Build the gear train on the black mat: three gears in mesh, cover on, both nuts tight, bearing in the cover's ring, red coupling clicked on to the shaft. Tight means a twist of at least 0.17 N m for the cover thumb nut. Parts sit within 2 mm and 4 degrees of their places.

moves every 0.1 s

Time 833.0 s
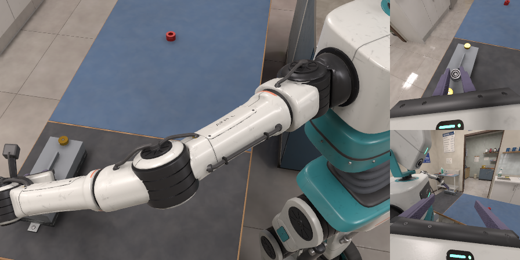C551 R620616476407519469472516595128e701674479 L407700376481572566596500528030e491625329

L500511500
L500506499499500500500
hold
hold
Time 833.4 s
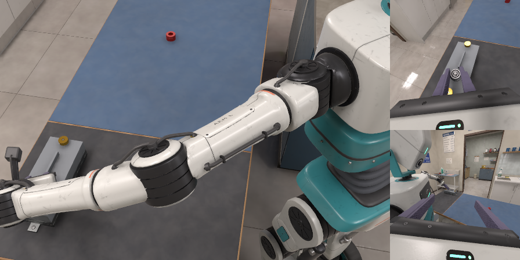C551 R620616476407519469472516595128e701674479 L407702376481573566596500528030e490625330

hold
hold
L501501499
L501501498
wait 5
L500502498499500499500
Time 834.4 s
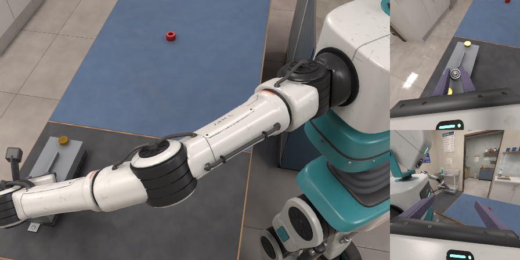C551 R620616476407519469472516595128e701674479 L407702376480572566596500528030e490625330

L500503498
L501504498
L501505498
hold
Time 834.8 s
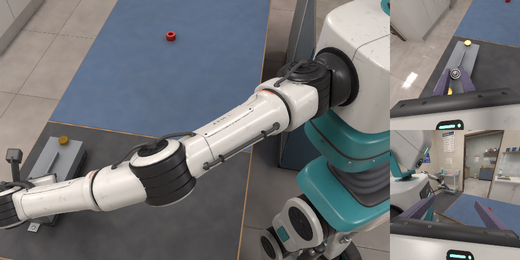C551 R620616476407519469472516595128e701674479 L407703376481572566596500528030e489626330

hold
hold
L501501498500500499514
L501501498500500499507
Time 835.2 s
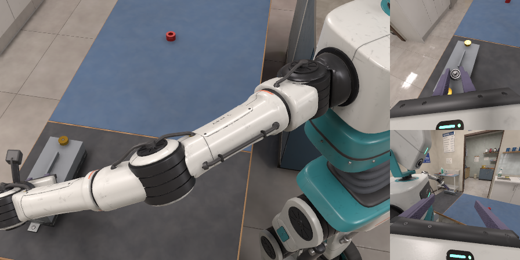C551 R620616476407519469472516595128e701674479 L407704376481572567596499528030e489626331

hold
L501501498499500500500
hold
hold
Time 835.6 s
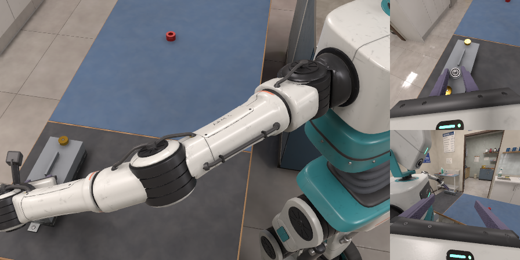C551 R620616476407519469472516595128e701674479 L407704375481572566596500528037e490626330

hold
hold
hold
hold
hold
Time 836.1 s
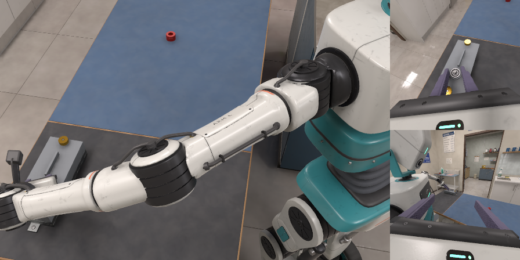C551 R620616476407519469472516595128e701674479 L407704375481573566596500528037e490626330

L500491501
L501483504
L508480518500501500500
L516482536500503500525
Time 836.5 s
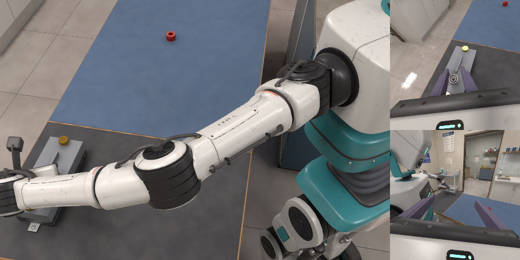C551 R620616476407519469472516595128e701674479 L410697381482573566596500527037e492623328

L520488547500503500500e506493493
L522495550500503500500e502497497
L522498550501504500500
L522500550501504500500
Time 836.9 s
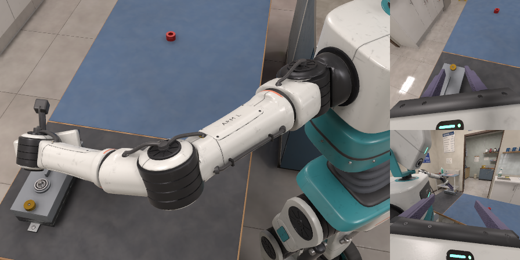C551 R620616476407519469472516595128e701673479 L419695403485573567598500522062e493621327

L522501551501503500500
L522501551500503500500
L523501551500504500500
L522501550501504500500
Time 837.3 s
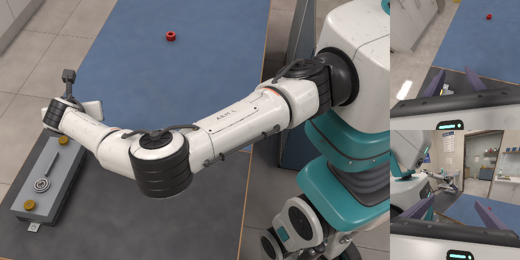C551 R620616476407519469472516595128e701674479 L429695426489573568599500516062e489621331

L522500550501504500500
L522500550500503500500
L522501551500503500500
L522501551500504500500
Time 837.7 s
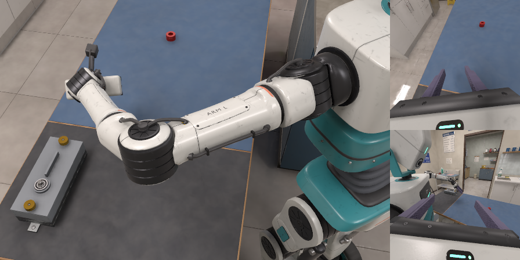C551 R620616476407519469472516595128e701674479 L439696449492572568599500511062e483625340

L522501550500504500500
L522500550501503500500
L522500550501503500500
L522501550500503500500
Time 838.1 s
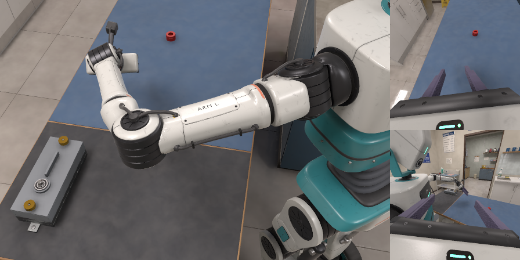C551 R620616476407519469472516595128e701674479 L448696471496572569600500506062e478634353

L522501550500503500500e492514538
L522500550500503500500e494512541
L522500551501503500500e496510544
L522501550501503500500e499510544
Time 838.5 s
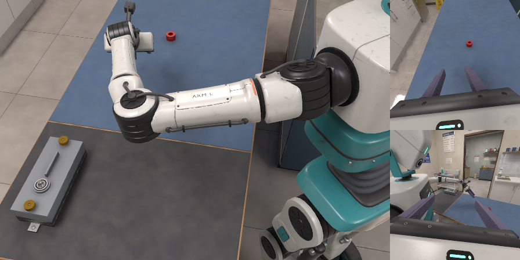C551 R620616476407519469472516595128e701673479 L458696494500572569600499501062e475640372

L522500550500503501500
L522501550500503501500
L522501550501504500500
L522502550501503500500
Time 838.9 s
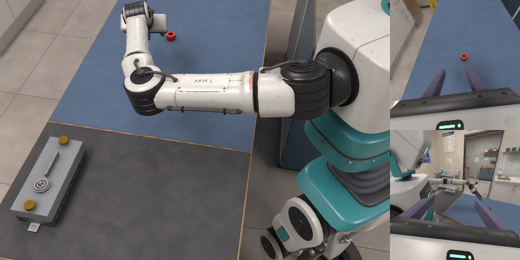C551 R620616476407519469472516595128e701674479 L468696516504572569600499495062e477644393

L522505549500503500500
L521510548500503500500
L519519545501503501500
L516527539501502501500
